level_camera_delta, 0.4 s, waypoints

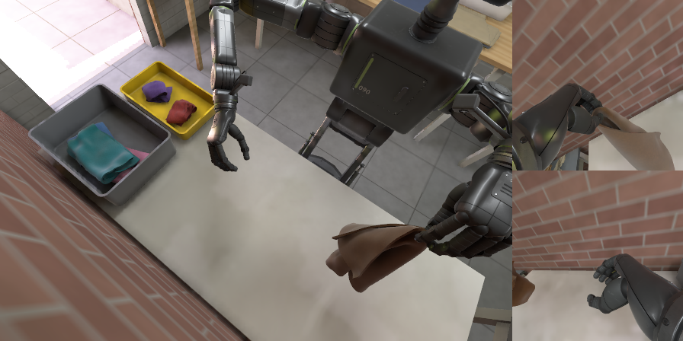R -3 591 303, 54 62 -57, -67 -10 -74, 35, tips 15 22 124, 21 72 125, 4 72 125, -13 73 122, -28 75 109. L 307 386 76, -22 93 -29, 55 37 75, 0, tips 15 -45 122, 23 -58 126, 3 -56 124, -12 -51 122, -27 -52 109. Base. Camera 892, 6 90 42, 100 -7 0

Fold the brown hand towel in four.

R500500500500500500499t500500500i501500500m500500500r500501500l500501500 L469495541502487498500t504475487i497520491m501508497r500499500l499500500 B500500500
